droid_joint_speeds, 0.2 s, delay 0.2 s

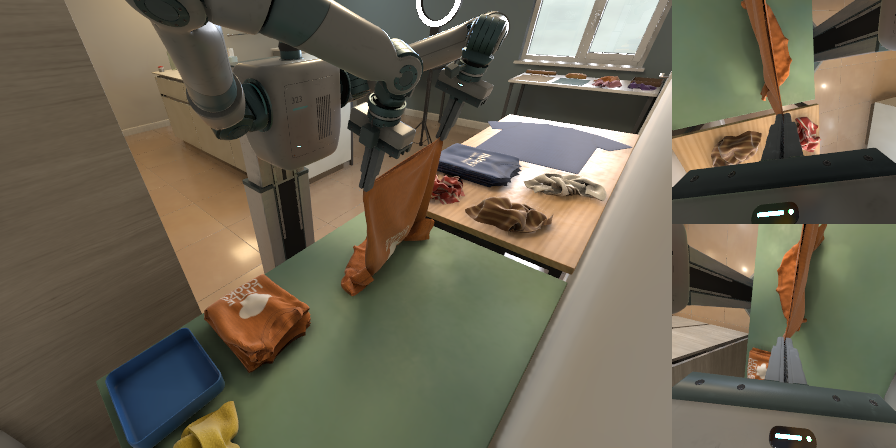R joints 133 28 -127 117 -42 68 151, 439 -120 368, -28 6 -96, 96 2 -28, 3. L joints 114 44 -97 117 124 -99 -16, 438 222 391, -28 6 -96, -96 -2 28, 3. Torso joints 738. Base. Camera 841 -614 699, -59 57 -57, 71 70 -4

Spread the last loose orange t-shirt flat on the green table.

[-0.14, -0.07, -0.08, -0.18, -0.12, -0.03, -0.06, 1.00, -0.14, -0.06, -0.10, -0.19, -0.18, 0.11, -0.18, 1.00, 0.002, 0.000, 0.000, 0.00]
